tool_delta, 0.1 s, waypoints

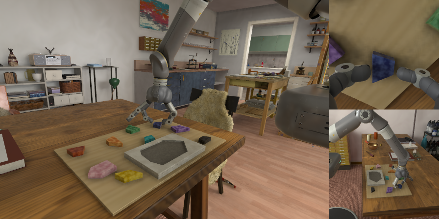R -23 283 783, -4 100 1, -99 -4 16, 40, tips 0 -33 158, 30 124 157, 0 30 160, -30 124 157. Camera 1070, 1 27 96, 100 -4 0

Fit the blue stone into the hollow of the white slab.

R500500503500501501501t500500500i500500500m500500500r500500500
